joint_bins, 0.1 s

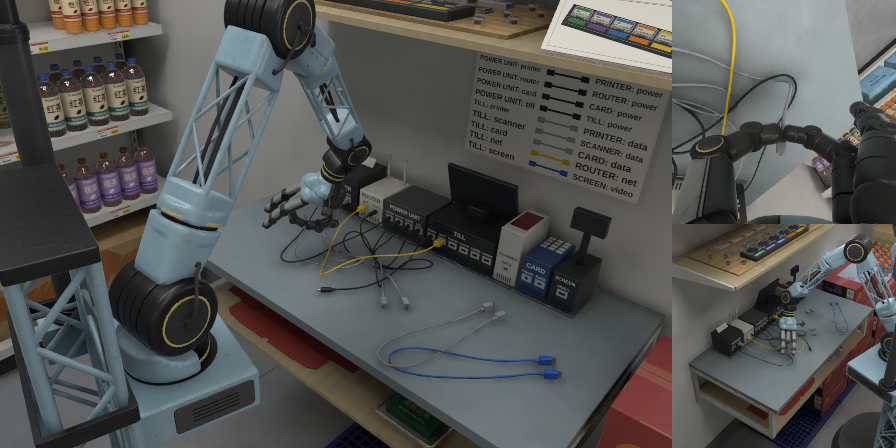R joints -16 27 12 114 29 46 -146, 523 355 91, -24 36 -90, -83 41 38, 0, tips 0 -14 158, 30 95 176, 0 8 160, -30 95 176. Torso joints 457. Base. Camera -126 -818 851, 47 73 -49, 85 -53 2

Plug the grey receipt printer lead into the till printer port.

139 130 128 127 136 137 126 0 128 128 128 128 128 128 128 128 128 128 128 128 128 128 128 128
